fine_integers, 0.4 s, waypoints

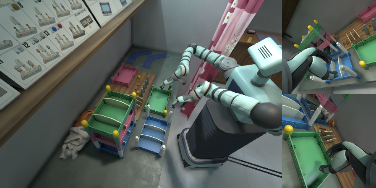R 507 -214 141, 1 -1 -100, 100 6 1, 38, tips 13 14 105, 20 64 105, 5 64 105. L 494 33 252, 11 -1 -99, -99 -3 -11, 38, tips 13 -14 104, 20 -64 106, 5 -65 106. Base. Camera 773 508 935, -6 -65 -76, -100 6 3
50679,-21385,14128,21479,22733,38,3809,1295,1360,10469,2043,6440,10544,494,6418,10511,49381,3350,25161,-21996,21348,-1334,3763,1251,-1428,10438,1988,-6413,10562,517,-6488,10551,0,0,0

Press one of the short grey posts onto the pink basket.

52588,-19949,13809,20152,24028,27,3829,1276,1353,10475,2015,6514,10517,493,6500,10523,47244,8693,32168,-21302,23004,-162,3767,1260,-1384,10439,1991,-6404,10562,510,-6459,10544,-4,4,2
